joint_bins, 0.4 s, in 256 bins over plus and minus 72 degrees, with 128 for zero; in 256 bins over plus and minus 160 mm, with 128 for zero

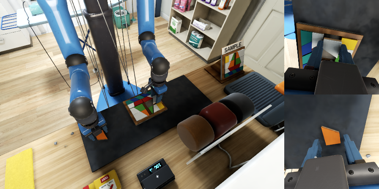R joints 7 16 90 0 -106 -15, 528 -268 833, 0 1 -100, 14 -99 -1, 53. L joints -20 14 95 0 -109 110, 487 67 840, 0 0 -100, 100 0 0, 39. Torso joints 678. Base. Camera 836 -210 1449, -53 29 -80, 48 88 0

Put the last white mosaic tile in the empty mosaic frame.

128 127 125 127 132 128 144 128 127 126 128 131 128 90 128 128 128 128
